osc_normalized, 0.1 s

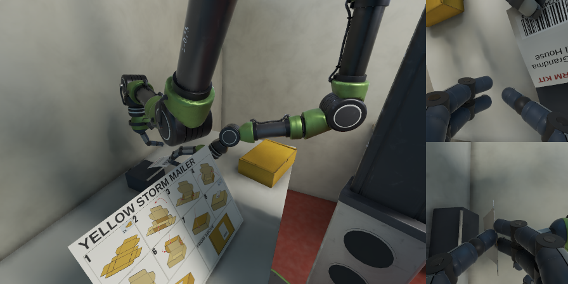R 459 113 166, 65 75 -14, 9 11 99, 0, tips 0 -8 145, 12 5 147, -12 5 147. L 563 91 201, -15 -54 -83, 8 83 -55, 10, tips 0 14 146, 12 -13 147, -12 -13 146. Base. Camera -96 432 582, 64 -60 -48, -69 -73 0

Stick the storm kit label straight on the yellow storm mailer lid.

[0.003, 0.002, -0.002, 0.000, 0.000, 0.000, 1.00, 0.000, 0.000, 0.000, 0.000, 0.000, 0.000, 0.000, 0.000, 0.000, 0.003, 0.002, -0.002, 0.000, 0.000, 0.000, 0.83, 0.000, 0.000, 0.000, 0.000, 0.000, 0.000, 0.000, 0.000, 0.000, 0.000, 0.000, 0.000]
